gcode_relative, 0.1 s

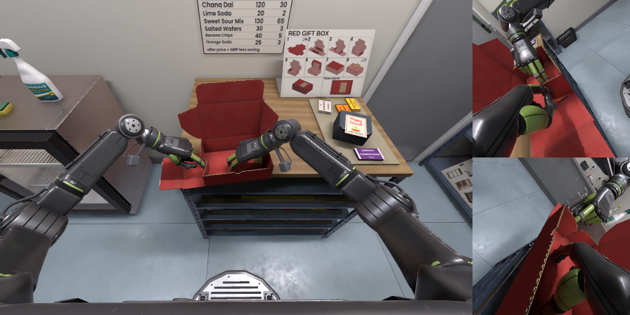R 507 -37 866, 19 4 -98, -9 100 2, 91, tips 14 -7 124, 23 99 125, 6 97 126, -10 41 62, -22 40 56. L 484 170 893, 0 -10 -100, -10 99 -10, 0, tips 32 -78 95, 28 -108 122, 5 -40 64, -10 -37 59, -22 -37 55. Base. Head 0 52. Camera 95 0 1437, 62 0 -78, -1 -100 0

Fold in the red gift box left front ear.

T1 G91 G1 X0.0 Y0.0 Z0.0 A0.0 B0.0 C0.0 S76.1
T2 G91 G1 X-6.9 Y-13.0 Z1.2 A1.3 B0.1 C0.1 S0.0
T2 M100 (index) 0.4 -1.2 -0.9
